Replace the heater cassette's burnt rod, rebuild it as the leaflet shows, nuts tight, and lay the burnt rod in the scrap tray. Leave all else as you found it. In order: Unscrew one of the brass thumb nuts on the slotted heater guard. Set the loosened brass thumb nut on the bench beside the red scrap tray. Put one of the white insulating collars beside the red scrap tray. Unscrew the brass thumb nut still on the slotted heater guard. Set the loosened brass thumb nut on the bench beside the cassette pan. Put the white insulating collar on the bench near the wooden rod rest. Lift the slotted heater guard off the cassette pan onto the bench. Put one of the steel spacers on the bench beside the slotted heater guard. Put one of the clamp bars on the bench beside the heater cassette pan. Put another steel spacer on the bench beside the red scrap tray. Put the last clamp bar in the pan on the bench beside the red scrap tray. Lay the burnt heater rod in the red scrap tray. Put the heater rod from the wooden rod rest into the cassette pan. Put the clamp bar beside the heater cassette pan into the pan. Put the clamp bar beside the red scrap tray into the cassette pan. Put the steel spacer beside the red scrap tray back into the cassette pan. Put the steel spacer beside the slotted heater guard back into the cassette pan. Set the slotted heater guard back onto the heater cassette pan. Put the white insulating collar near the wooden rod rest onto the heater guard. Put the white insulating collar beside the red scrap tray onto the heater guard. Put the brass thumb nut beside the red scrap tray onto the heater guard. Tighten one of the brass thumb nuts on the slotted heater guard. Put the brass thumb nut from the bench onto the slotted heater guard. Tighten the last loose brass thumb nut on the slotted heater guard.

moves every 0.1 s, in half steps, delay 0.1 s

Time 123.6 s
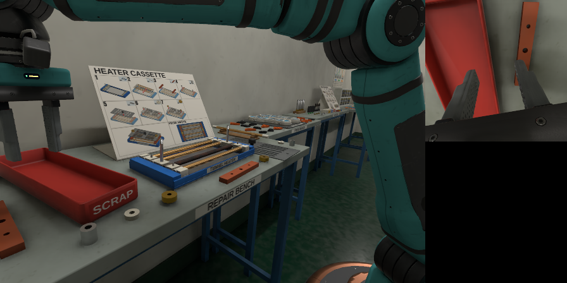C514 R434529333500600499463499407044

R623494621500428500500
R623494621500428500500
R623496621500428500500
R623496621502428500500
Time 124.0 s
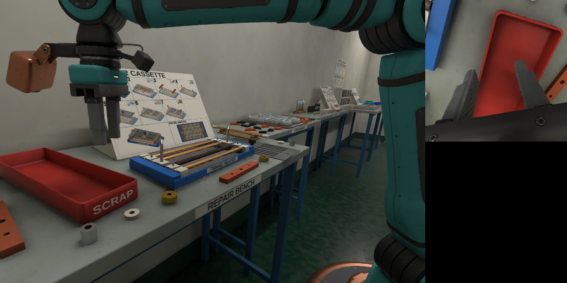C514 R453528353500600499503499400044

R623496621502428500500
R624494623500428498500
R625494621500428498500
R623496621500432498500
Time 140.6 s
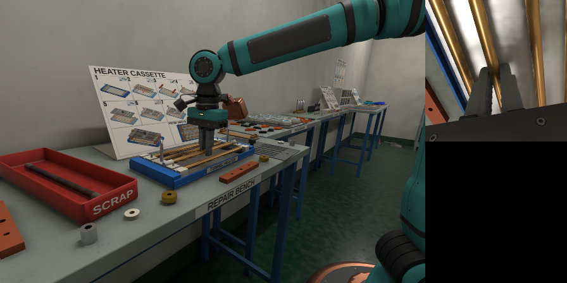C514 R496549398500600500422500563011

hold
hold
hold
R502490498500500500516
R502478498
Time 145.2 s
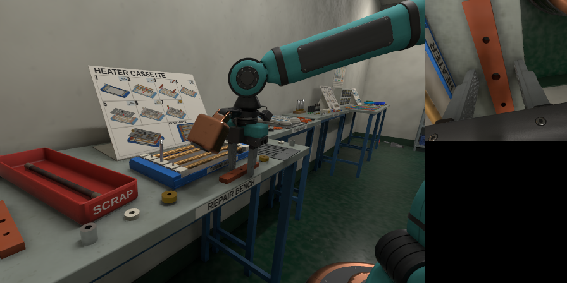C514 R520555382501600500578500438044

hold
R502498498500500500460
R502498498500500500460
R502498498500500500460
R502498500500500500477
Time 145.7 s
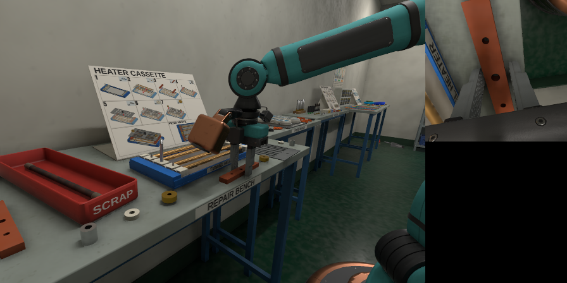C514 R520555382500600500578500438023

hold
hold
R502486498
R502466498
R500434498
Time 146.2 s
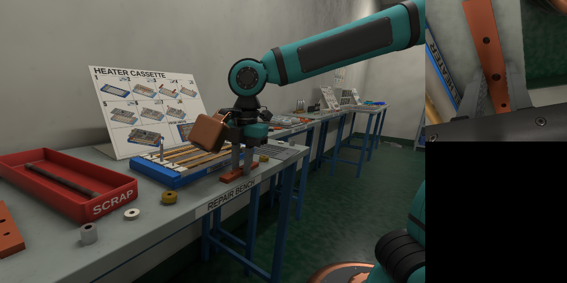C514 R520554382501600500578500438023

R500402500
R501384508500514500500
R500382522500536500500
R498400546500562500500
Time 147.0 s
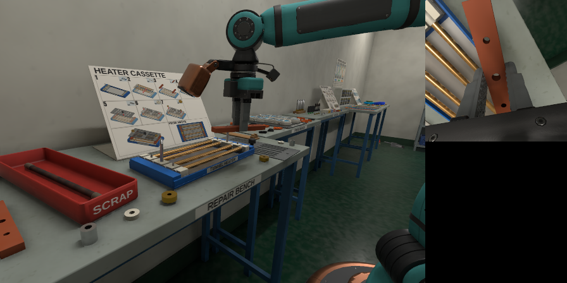C514 R518528394500600499539499408023

R488494616502608500500
R490498616502608498500
R487498618502608498500
R488498612504598499500
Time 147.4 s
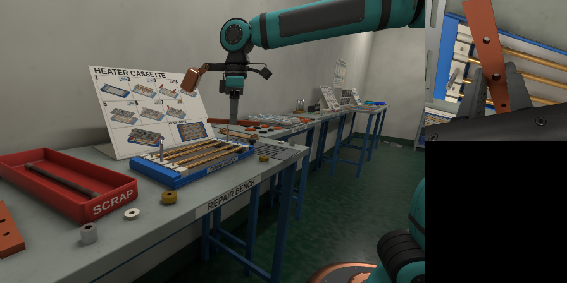C514 R515527412500600498479498402023

R491498600504580499500
R495496574504556501500
R498498544502530500500
hold
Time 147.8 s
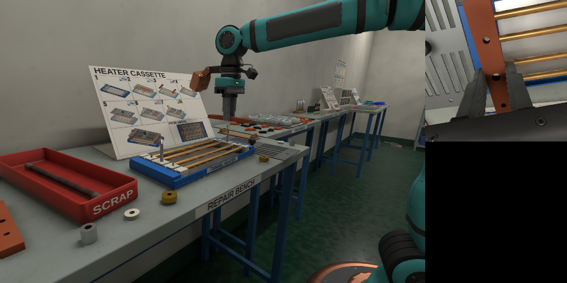C514 R513527428500600499439499420023

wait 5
R502498498
hold
hold
R502514500
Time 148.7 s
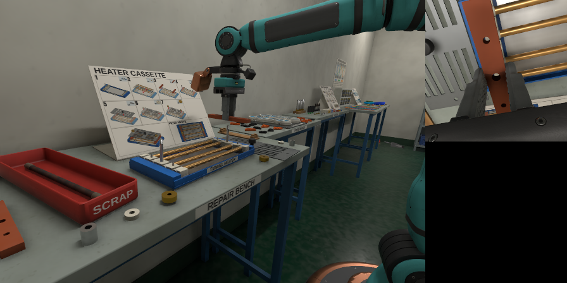C514 R513527429500600500437500422023

R502530500
R502540500
R502544500
R504558499
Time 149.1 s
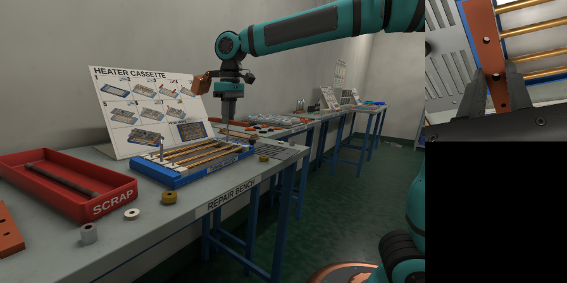C514 R513531429500600499437500422023

R504572499
R502570498
R502556498
R502532498
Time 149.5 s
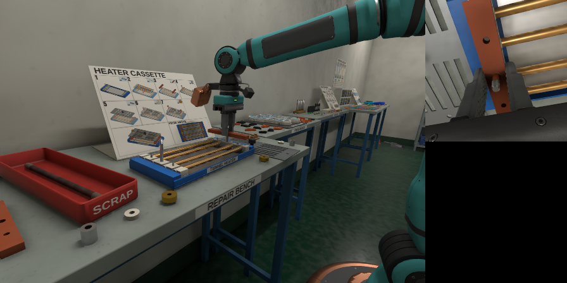C514 R513542429500600499437500422023

hold
hold
hold
R502492500500500500521
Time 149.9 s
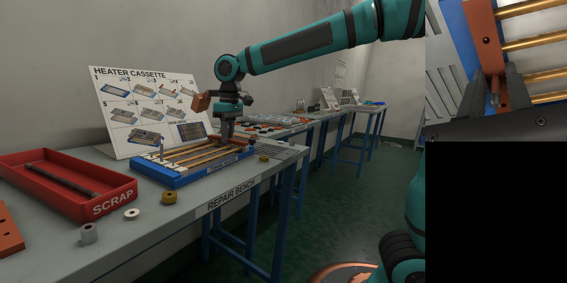C514 R513546429500600499437500422023

R502480500
R502450498
R502422498
R501408496
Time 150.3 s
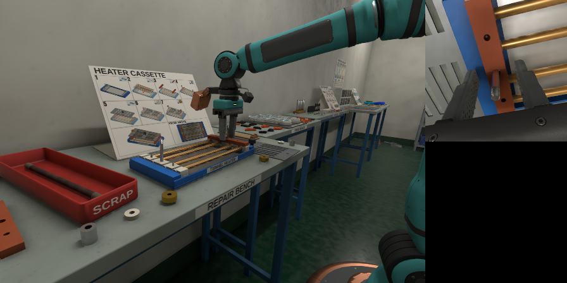C514 R513542429500600499437500422044

R495416491
R477438470
R453460443
R426480412
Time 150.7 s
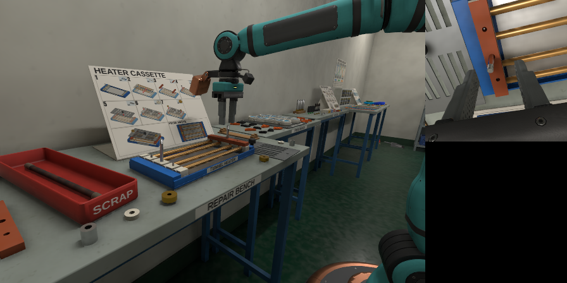C514 R511530427500600499437500422044

R410490391
R400496379
R394496374
R393498371
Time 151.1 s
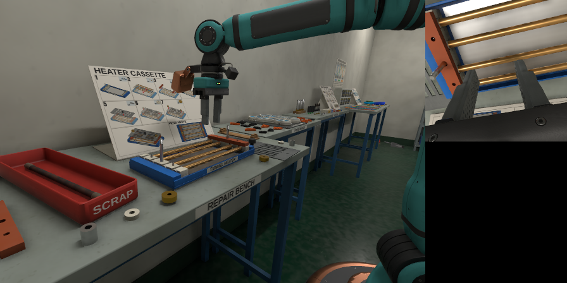C514 R497528410501600500437500422044

R393498371
R395498372
R395498372
R393498371
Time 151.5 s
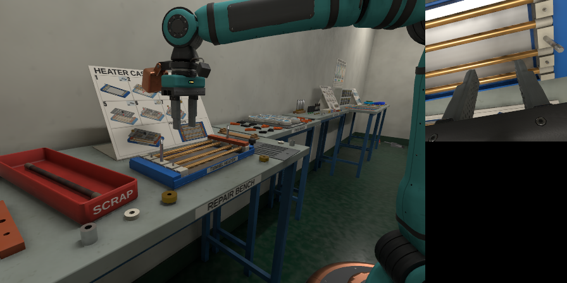C514 R479528389501600500437501422044

R393498371
R393498371
R395498372
R393498371
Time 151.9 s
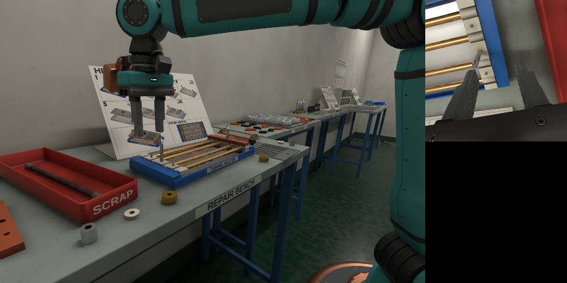C514 R462528369501600500437500422044

R393498371
R393498371
R395498372
R395500372
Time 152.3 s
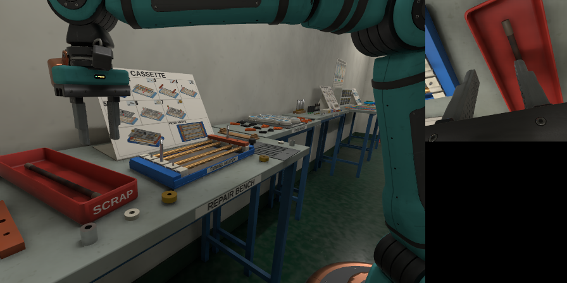C514 R445528348501600500437500422044

R396504374
R404522386
R420544403
R445562431
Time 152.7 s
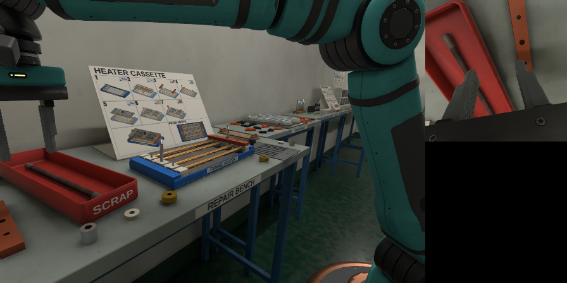C514 R428530328501600500437500422044

R470566460
R489546482
hold
R500506498
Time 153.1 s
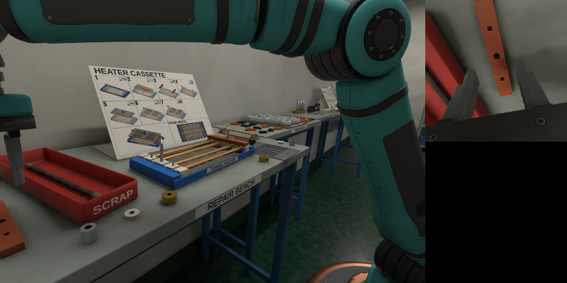C514 R423540321501600499437500422044

hold
hold
hold
R502518498
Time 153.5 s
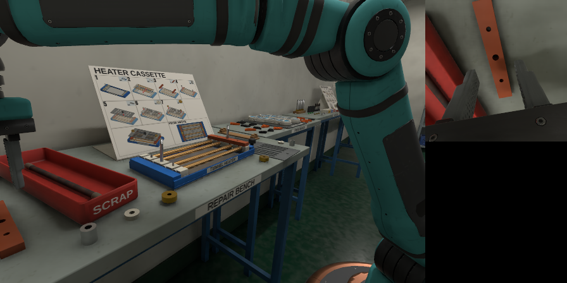C514 R423540321500600499437500422044

R502540498
R502562498
R502570498
R502560500
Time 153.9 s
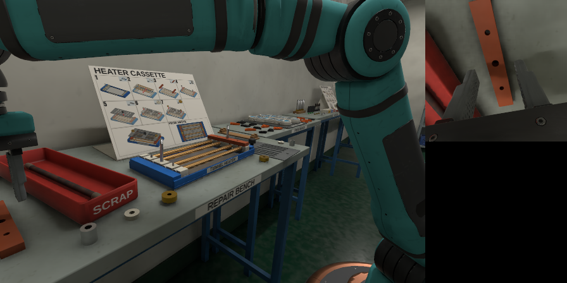C514 R423547321500600499437500422044

R504546501
R504524501
hold
R502500498
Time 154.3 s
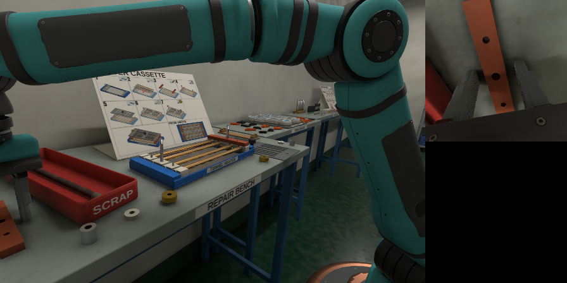C514 R423555321500600499437500422044

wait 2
R502498498502500500460
R502498498500500500460
R502498498500500500462
hold
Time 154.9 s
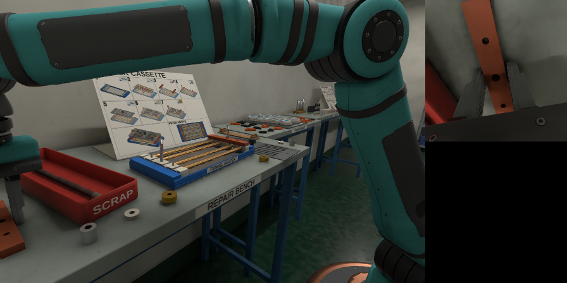C514 R423555321500600500437500422023

R502486500
R502464500
R502428500
R504388501
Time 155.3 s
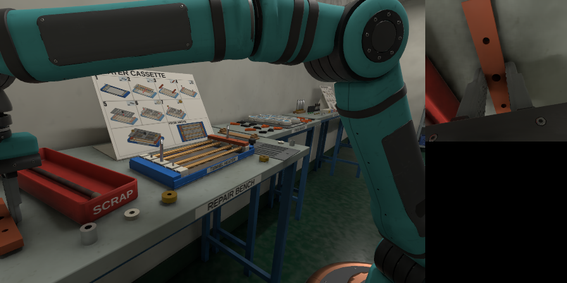C514 R423553321500600499437500422023

R516368513
R535370535
R562398566
R589436595
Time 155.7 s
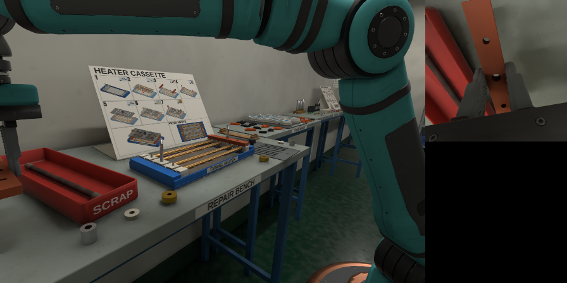C514 R425533324500600499437500422023

R607468616
R618486628
R619494631
R621496631
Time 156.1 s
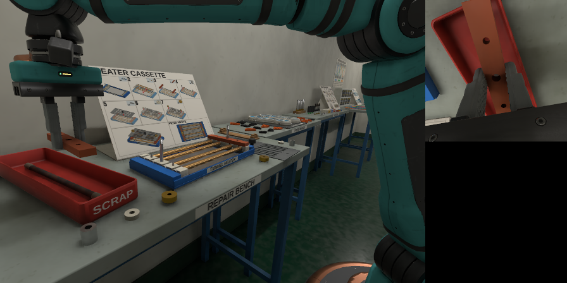C514 R441528343500600499437499422023

R619496631
R619494629
R607494616502500500500
R589496595
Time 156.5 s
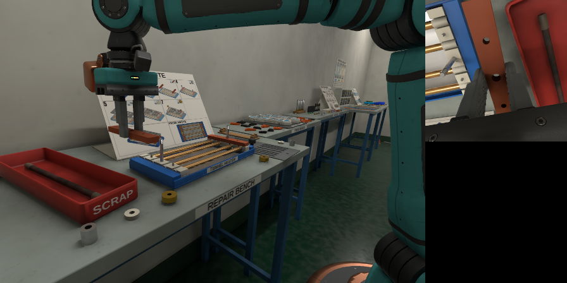C514 R460528364500600499437499422023

R564496566
R536498537
hold
hold
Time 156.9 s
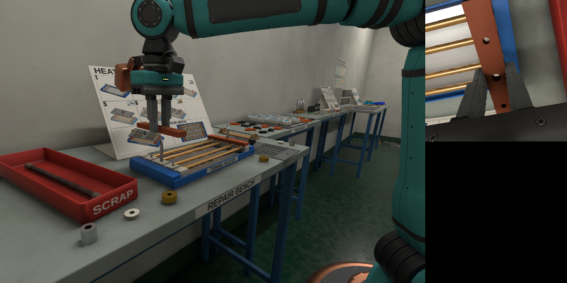C514 R470528375500600499437499422023

hold
R502496498
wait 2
R502510498
R505524497
R505534497
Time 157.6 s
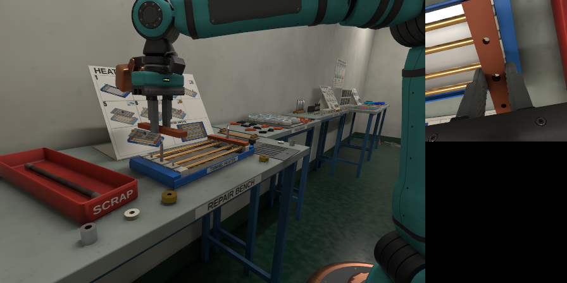C514 R470528376500600500437500422023

R502540498
R502556498
R502574500
R502576498
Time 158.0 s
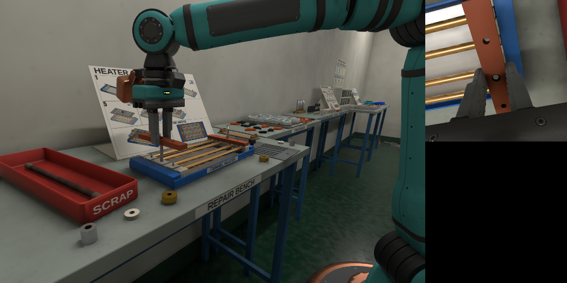C514 R470536376500600500437500422023

R502560498
R502534498
hold
hold
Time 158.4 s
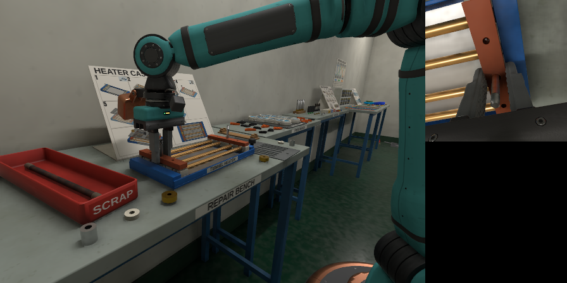C514 R470546375500600500437500422023

hold
R502498500
hold
R502494498500500500521
R502486498
R502464498
R502430498
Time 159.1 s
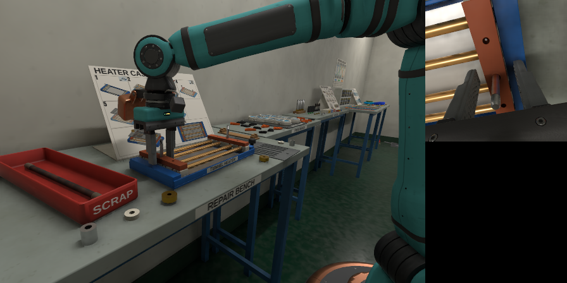C514 R470546375500600500437500422044

R502410498
R503406494
R498424475
R490450441
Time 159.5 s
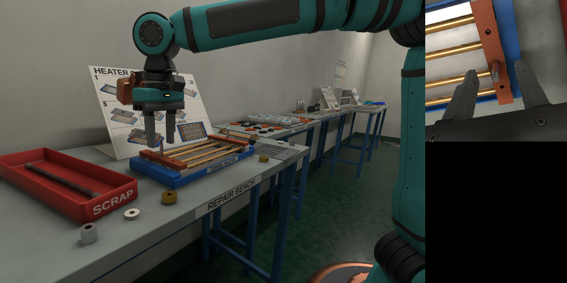C514 R470534375500600500437500422044

R481472401
R475488368
R470494346
R470496336
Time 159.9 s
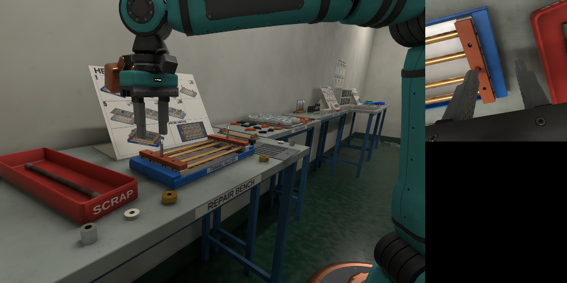C514 R467528363500600500437500422044

R468498334
R467500332
R471518345
R473544363
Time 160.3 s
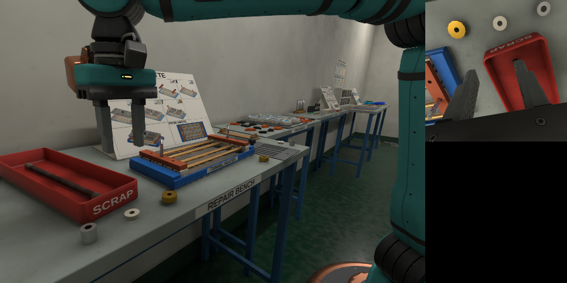C514 R462528336500600500437500422044

R482566397
R489576435
R497564469
R502540488
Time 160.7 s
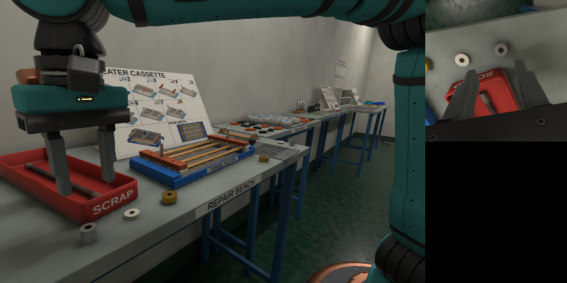C514 R458537318500600500437500422044

hold
hold
hold
hold
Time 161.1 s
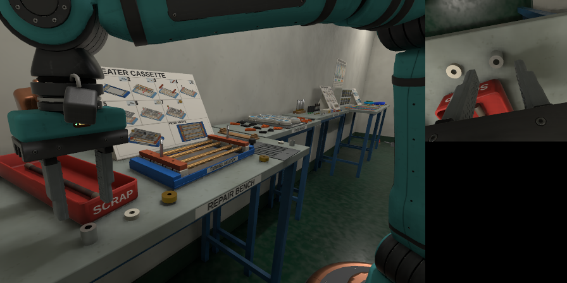C514 R458542316500600500437500422044

R502528500
R502556500
R502572498
R502562498
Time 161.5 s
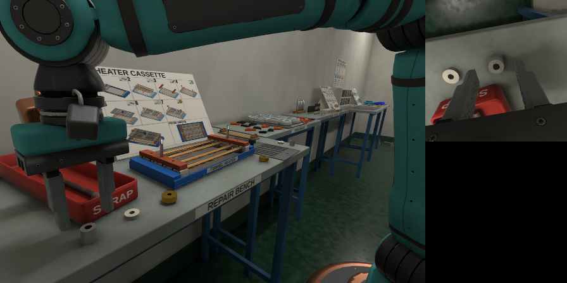C514 R458548316500600499437500422044

R502540498
hold
hold
hold
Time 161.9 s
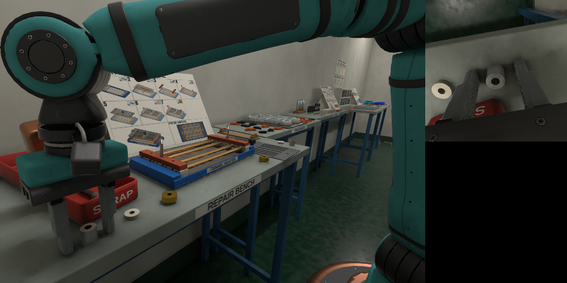C514 R458554316500600499437500422044

hold
R502496498500500500460
R502496498500500500460
R502496498500500500460
R502498500500500500479
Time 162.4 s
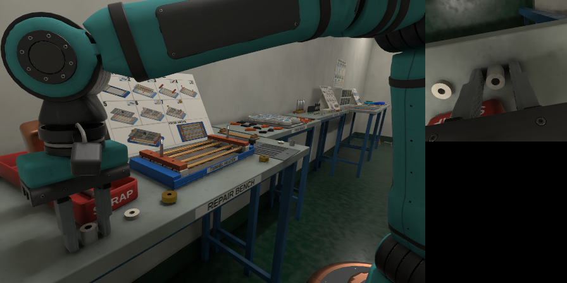C514 R458554316500600499437500422021

R502494500
R502474500
R502448500
R504406503
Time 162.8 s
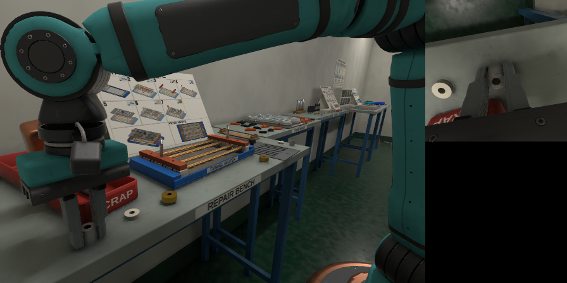C514 R458554316501600499437500422019

R506374513
R513366543
R519380576
R526416618
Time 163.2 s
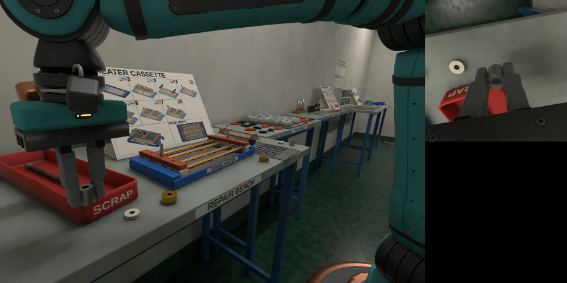C514 R459537318500600499437500422019

R533450646
R538474665
R539484671
R540488674
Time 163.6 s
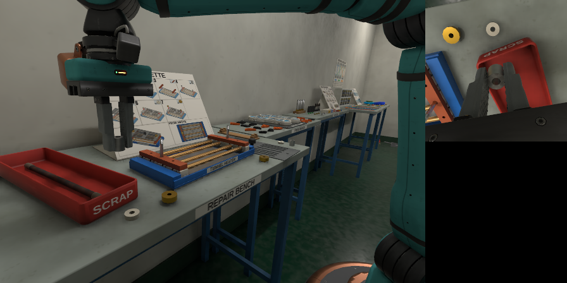C514 R463526340500600499437499422019

R537490669
R534492644
R527492612
R518494568
